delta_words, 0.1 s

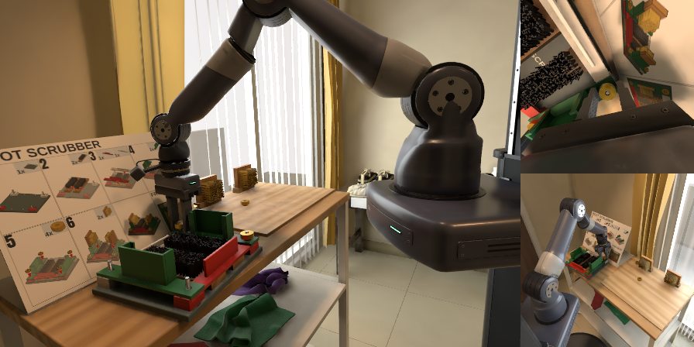R -202 258 722, -1 100 1, -78 -2 62, 36. Base. Camera 314, -1 20 98, 100 6 0

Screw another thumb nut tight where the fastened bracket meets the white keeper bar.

R right 0 ccw 28 tipright 1 B500500500
